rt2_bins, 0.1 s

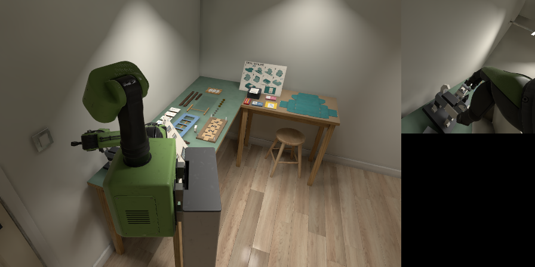R 372 -549 306, 5 -38 -92, -6 -92 38, 72, tips 15 4 124, 24 91 125, 6 90 125, -10 41 66. Base. Camera -91 468 1072, -3 -82 -57, -100 2 2

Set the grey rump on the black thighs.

0 129 126 118 134 130 123 65 128 128 128 128 128 128 128 128 128 128 128 128 128 128 128
